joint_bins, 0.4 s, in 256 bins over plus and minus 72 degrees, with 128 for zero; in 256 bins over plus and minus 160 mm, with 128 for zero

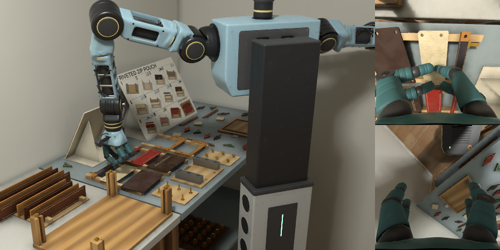R joints 29 85 -42 142 78 -86 -35, 304 -274 195, 0 0 -100, 0 100 0, 112, tips 19 -66 131, 19 66 131, -19 66 131, -19 -66 131. L joints 14 115 -84 123 -108 20 64, 156 478 51, 1 -1 -100, 74 67 0, 0, tips 2 0 132, 19 -14 107, -19 -13 106, -19 12 106. Torso joints 842. Base. Camera -1285 683 739, 89 -29 -35, -31 -95 0

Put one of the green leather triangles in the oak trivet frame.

128 128 128 128 128 128 128 255 128 128 128 128 128 128 128 128 128 128 128 128 151 118 120 96 202 139 60 0 128 128 128 128 129 127 128 128 128 128 128 128 128 128 128 128
